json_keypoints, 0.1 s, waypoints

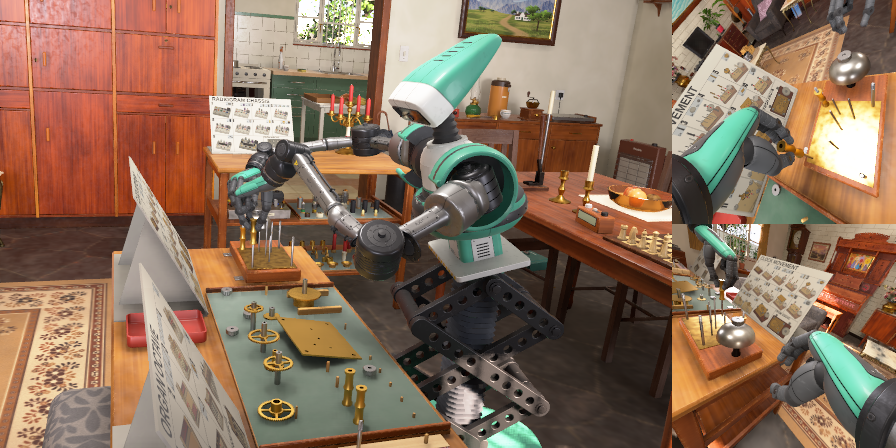R 591 -296 97, -6 52 -85, 71 62 33, 36, tips 15 21 124, 24 72 125, 7 72 126, -10 41 66, -21 40 59. L 571 45 144, 1 0 -100, -82 57 -1, 9, tips 15 -33 125, 24 -58 126, 6 -56 125, -10 -43 56, -22 -42 51. Base. Camera 594 1579 595, -14 -95 -27, -99 12 8
{"right": {"points": [597.5, -358.6, 199.6, 570.5, -313.9, 87.9, 610.7, -279.1, 106.3], "thumb": [15.1, 21.0, 124.5], "index": [23.8, 72.2, 125.2], "middle": [6.5, 72.4, 125.6], "ring": [-9.7, 40.6, 65.6], "little": [-21.1, 39.6, 59.1]}, "left": {"points": [569.5, 45.0, 264.1, 559.1, 53.4, 144.0, 582.7, 36.9, 144.2], "thumb": [14.6, -33.2, 124.6], "index": [24.1, -57.7, 125.6], "middle": [5.6, -56.3, 125.4], "ring": [-10.3, -43.0, 55.8], "little": [-21.9, -41.7, 50.7]}, "base": [0.0, 0.0, 0.000]}

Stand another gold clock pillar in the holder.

{"right": {"points": [597.6, -357.6, 200.0, 570.7, -313.7, 88.1, 610.8, -279.1, 106.0], "thumb": [15.0, 21.1, 124.5], "little": [-21.7, 39.6, 58.6]}, "left": {"points": [570.6, 45.9, 252.7, 562.3, 51.5, 132.7, 578.6, 39.9, 132.7], "thumb": [13.9, -43.1, 121.6], "index": [23.1, -53.3, 124.5], "middle": [5.4, -50.5, 122.8], "ring": [-10.5, -43.3, 55.6], "little": [-21.5, -41.7, 50.6]}, "base": [-0.6, 0.2, 0.000]}
